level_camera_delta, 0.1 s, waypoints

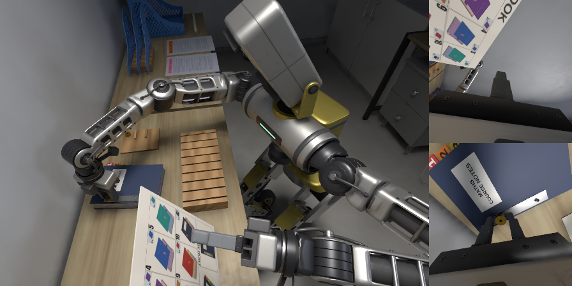R -368 671 405, 0 100 0, 96 0 -29, 32. L -46 411 164, -98 -2 19, -6 -90 -42, 0. Base. Camera 728, -4 74 68, 100 5 0

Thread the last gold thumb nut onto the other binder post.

R500476501500499500500 L500500500500501500500 B500500500
